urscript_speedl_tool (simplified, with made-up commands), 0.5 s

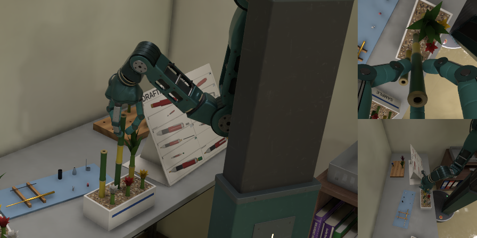R -83 732 1429, 0 100 0, 69 0 -73, 17, tips 0 -18 151, 15 8 152, -13 8 151. Base. Camera 988, 4 43 90, 100 -10 0

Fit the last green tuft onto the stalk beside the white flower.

speedl(in_tool([0.000, 0.000, -0.072, 0.00, 0.00, 0.00]), a=5)
rq_move(200)
set_thumb([0.000, -0.015, 0.002])
set_index([0.012, 0.009, 0.000])
set_middle([-0.017, 0.010, 0.002])
set_base([0.000, 0.000, 0.000])
